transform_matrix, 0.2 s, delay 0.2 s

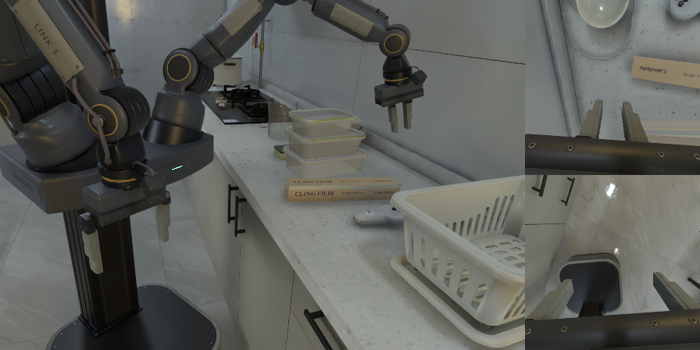R 398 -200 909, 0 0 -100, 0 -100 0, 110. L 553 519 1021, 18 22 -96, -62 -73 -29, 26. Base. Camera 867 -455 1264, -57 72 -39, 76 64 6
right matrix: 1.000 0.000 -0.002 0.398 0.000 -1.000 0.000 -0.200 -0.002 0.000 -1.000 0.909; gripper: 0.110
left matrix: 0.762 -0.620 0.184 0.553 -0.647 -0.730 0.221 0.519 -0.002 -0.287 -0.958 1.021; gripper: 0.026
base: 0.000 0.000 0.000

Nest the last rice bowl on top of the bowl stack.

right matrix: 1.000 0.000 -0.003 0.398 0.000 -1.000 0.000 -0.200 -0.003 0.000 -1.000 0.909
left matrix: 0.537 -0.809 0.238 0.626 -0.843 -0.518 0.144 0.463 0.007 -0.278 -0.961 0.996
